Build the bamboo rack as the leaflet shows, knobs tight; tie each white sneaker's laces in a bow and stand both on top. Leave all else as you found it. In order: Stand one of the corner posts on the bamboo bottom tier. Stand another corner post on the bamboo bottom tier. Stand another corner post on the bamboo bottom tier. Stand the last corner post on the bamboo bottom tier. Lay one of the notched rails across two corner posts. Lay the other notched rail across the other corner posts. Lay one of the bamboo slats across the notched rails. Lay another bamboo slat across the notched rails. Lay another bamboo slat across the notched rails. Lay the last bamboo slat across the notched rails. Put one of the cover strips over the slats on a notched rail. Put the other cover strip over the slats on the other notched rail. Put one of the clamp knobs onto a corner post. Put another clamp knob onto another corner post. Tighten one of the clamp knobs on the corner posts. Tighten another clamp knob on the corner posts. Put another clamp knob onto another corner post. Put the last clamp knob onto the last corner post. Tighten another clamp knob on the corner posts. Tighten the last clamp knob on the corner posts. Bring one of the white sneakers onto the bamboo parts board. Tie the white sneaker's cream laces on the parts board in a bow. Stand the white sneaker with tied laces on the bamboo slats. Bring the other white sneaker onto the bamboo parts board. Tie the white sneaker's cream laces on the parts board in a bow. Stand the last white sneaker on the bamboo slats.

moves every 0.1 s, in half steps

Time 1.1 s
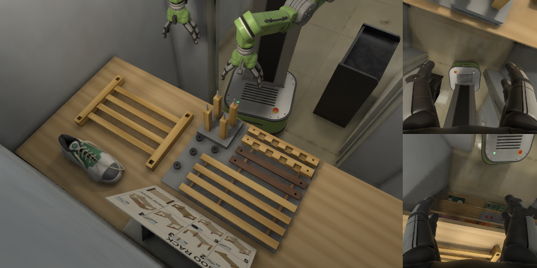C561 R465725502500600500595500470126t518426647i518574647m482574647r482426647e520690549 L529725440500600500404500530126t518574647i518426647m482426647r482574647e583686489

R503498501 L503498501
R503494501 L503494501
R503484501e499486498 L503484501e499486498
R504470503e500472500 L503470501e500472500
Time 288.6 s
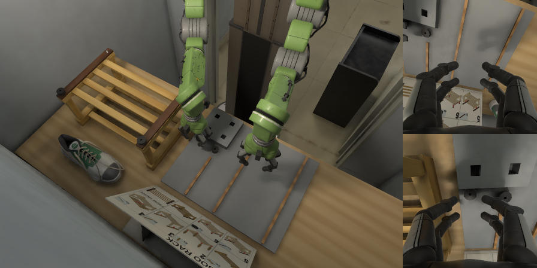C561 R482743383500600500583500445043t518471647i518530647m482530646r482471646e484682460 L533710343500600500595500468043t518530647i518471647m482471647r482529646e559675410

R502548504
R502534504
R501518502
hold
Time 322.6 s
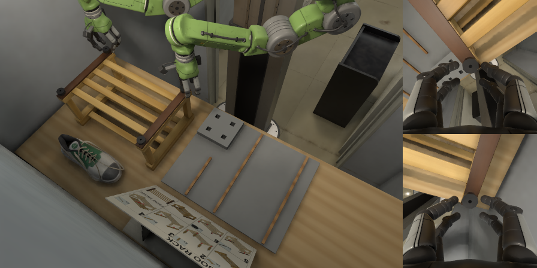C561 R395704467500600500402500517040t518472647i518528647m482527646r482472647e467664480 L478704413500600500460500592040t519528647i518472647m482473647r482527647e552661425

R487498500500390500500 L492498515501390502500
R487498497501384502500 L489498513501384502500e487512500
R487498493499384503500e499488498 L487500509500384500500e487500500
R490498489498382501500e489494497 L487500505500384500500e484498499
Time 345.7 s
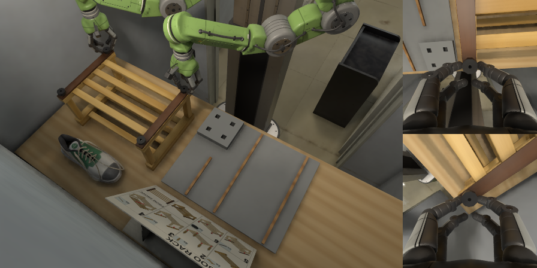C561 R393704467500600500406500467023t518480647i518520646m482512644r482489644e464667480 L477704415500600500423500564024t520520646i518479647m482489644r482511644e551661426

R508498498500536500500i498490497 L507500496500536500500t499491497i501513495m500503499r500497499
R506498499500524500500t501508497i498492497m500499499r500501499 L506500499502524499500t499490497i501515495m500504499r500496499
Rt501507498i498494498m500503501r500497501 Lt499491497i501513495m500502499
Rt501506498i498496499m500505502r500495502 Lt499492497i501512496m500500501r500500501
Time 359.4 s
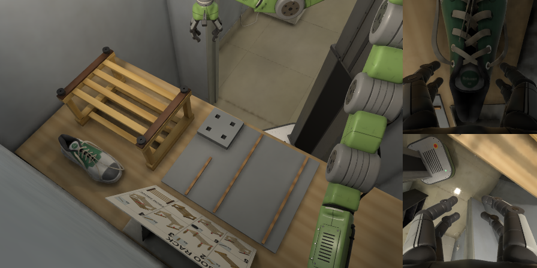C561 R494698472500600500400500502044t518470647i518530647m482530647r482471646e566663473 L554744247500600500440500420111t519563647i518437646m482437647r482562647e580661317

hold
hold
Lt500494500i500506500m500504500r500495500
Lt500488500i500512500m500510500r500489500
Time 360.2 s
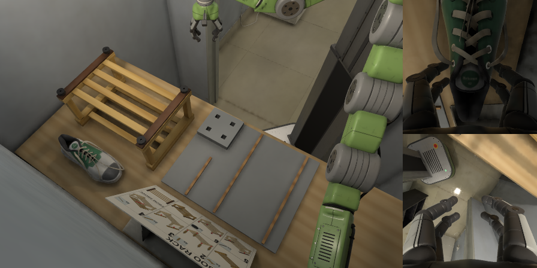C561 R494698472500600500400500502044t518470647i518530647m482530647r482471646e566663473 L554744247500600500440500420079t519550647i518455646m482453647r482546647e580661317

Lt500495500i500512500m500511500r500488500
Lt500492500i500500501m500511500r500501500
Lt500499500i500506500m500505500r500494500
Lt500490499i500520497m500518497r500480497
L501498502t500481498i500533492m500531493r500466493
Lt500477497i500536490m500535491r500463491
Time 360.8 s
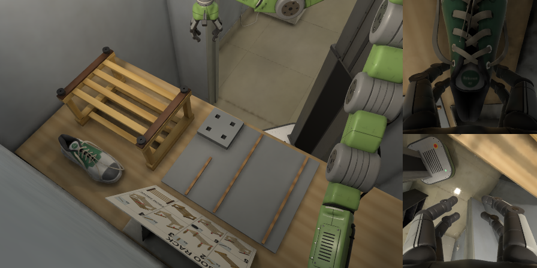C561 R494698472500600500400500502044t518470647i518530647m482530647r482471646e566663473 L554744247500600500440500420071t519546647i518459646m482458647r482543646e580661317

hold
Li500535491m500534492
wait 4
Le500508500
L503490501
L505468504
L507444510
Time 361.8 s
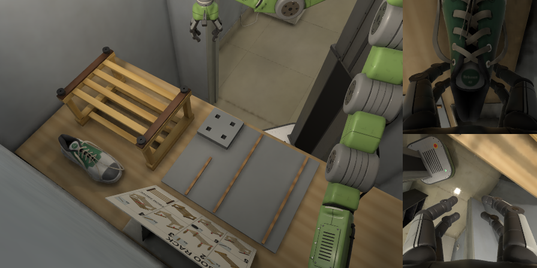C561 R494698472500600500400500502044t518470647i518530647m482530647r482471646e566663473 L555742247500600500440500420071t519546647i518460646m482458646r482543646e581663318

L511424517
L516416528500504500500
L521420541500510500500
L528432551499514498500
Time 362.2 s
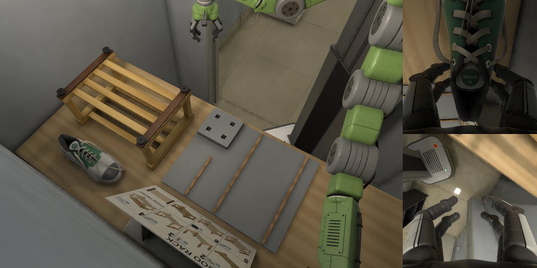C561 R494698472500600500400500502044t518470647i518530647m482530647r482471646e566663473 L557727252499600500437499422071t519546647i518460646m482458646r482543646e584666325

L532438558501518497500
L531442560501520497500
L526446563502524499500
L518452570502528499500
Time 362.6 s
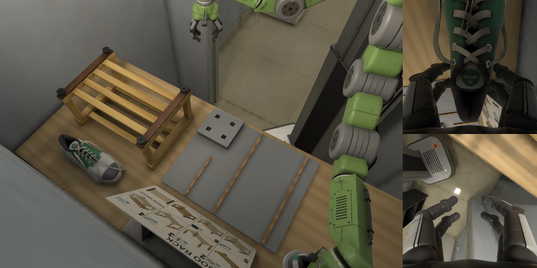C561 R494698472500600500400500502044t518470647i518530647m482530647r482471646e566663473 L564716264499600499427499432071t519546647i518460646m482458646r482543646e589668336

L505460576501532497500
L494468580501534497500
L486476582501538497500
L481482582501538497500
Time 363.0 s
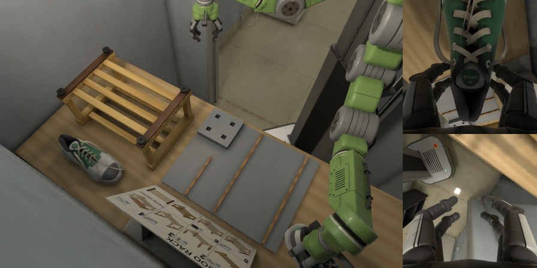C561 R494698472500600500400500502044t518470647i518530647m482530647r482471646e566663473 L563709280499600499412499452071t519546647i518460646m482458646r482543646e592668349

L486486582502534499500
L493486582502528499500
L503488584500524500500
L509490583500520500500
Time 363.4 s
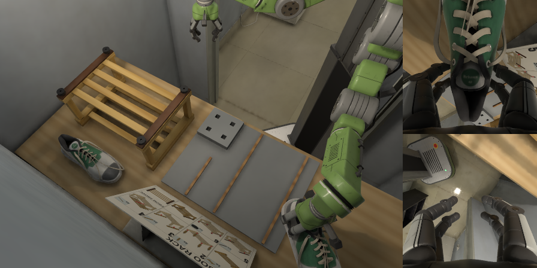C561 R494698472500600500400500502044t518470647i518530647m482530647r482471646e566663473 L562707297499600499404499472071t519546647i518460646m482458646r482543646e596667363

L511492573502516499500
L508492554501512497500
L506494529
L503498510500502500500
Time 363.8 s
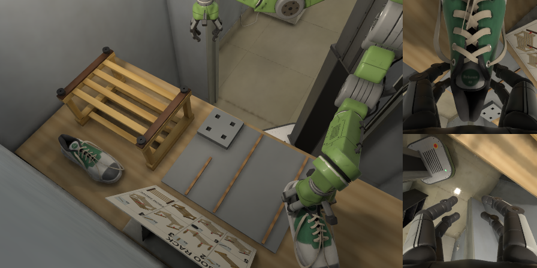C561 R494698472500600500400500502044t518470647i518530647m482530647r482471646e566663473 L563706309500600500402500481071t519546647i518460646m482458646r482543646e600666372

hold
hold
L503496501
hold
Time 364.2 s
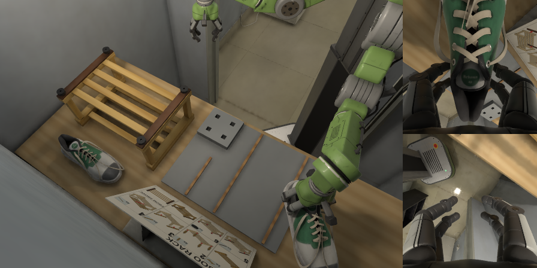C561 R494698472500600500400500502044t518470647i518530647m482530647r482471646e566663473 L563707309500600501402500481071t519546647i518460646m482458646r482543646e600666372

L503494501497500499500
L497502508496508500500
L501496502498500501500
L501496502500498500500
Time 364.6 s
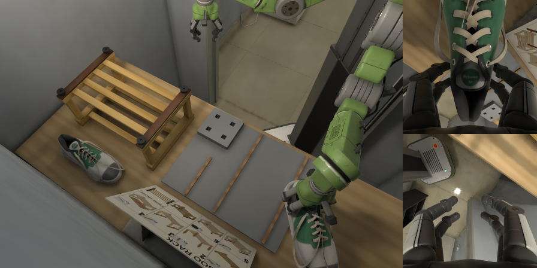C561 R494699472500600500400500502044t518470647i518530647m482530647r482471646e566663473 L563707309500600500402500481071t519546647i518460646m482458646r482543646e600667372

hold
L503494501
hold
hold
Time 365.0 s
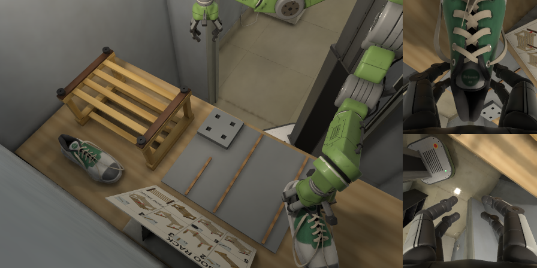C561 R494698472500600500400500502044t518470647i518530647m482530647r482471646e566663473 L563707309500600500402500481071t519546647i518460646m482458646r482543646e600666372

hold
hold
hold
hold
